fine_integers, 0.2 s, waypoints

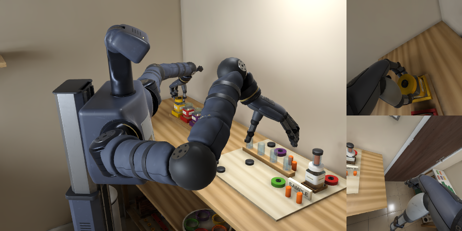R 486 -148 390, 0 0 -100, 100 0 0, 96, tips 15 -12 123, 21 106 124, 4 106 125, -13 107 122, -28 104 102. L 118 907 118, 0 0 -100, 76 -65 0, 48, tips 15 -15 124, 24 -79 125, 6 -79 125, -10 -40 65, -21 -39 59. Base. Camera 360 -1087 857, -13 91 -39, 99 12 -5
48640,-14849,38969,-22216,-22206,4,9600,1495,-1204,12306,2110,10564,12424,395,10632,12533,-1254,10668,12163,-2815,10436,10223,11759,90749,11816,-28498,-13160,-17,4842,1495,-1545,12415,2385,-7872,12542,582,-7902,12519,-998,-4034,6534,-2099,-3948,5884,0,0,0

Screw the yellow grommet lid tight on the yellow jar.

48713,-14834,39033,-22215,-22207,2,9600,1492,-1200,12307,2113,10562,12425,393,10631,12533,-1256,10666,12164,-2816,10434,10224,11759,90749,11616,-28888,-12284,-15,3342,1695,-4345,11815,2216,-6516,12336,587,-6680,12226,-1000,-4030,6297,-2099,-3948,5584,-4,1,-1
